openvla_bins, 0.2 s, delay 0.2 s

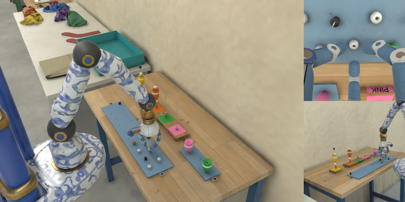R -6 209 1336, 5 82 57, 7 -57 82, 27, tips 0 -22 147, 19 11 147, -19 11 147. Base. Camera 979, -5 -82 -57

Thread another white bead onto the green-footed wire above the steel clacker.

129 133 131 128 128 128 20 128 131 128 126 127 128 130 127 128 128 128 128
